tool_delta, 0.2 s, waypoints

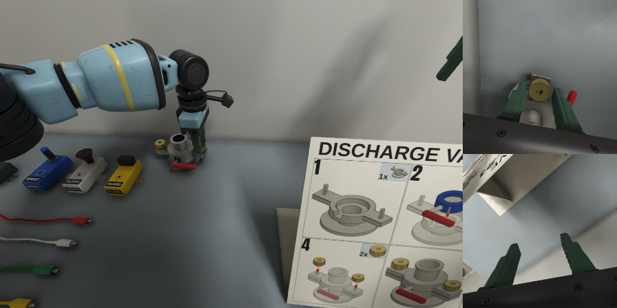R 388 106 295, 0 100 0, -87 0 49, 60. L -92 342 408, 1 100 0, -12 0 -99, 37. Base. Camera 421, 0 69 73, 100 0 0

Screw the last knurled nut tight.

R500500499 L499500499500500497500
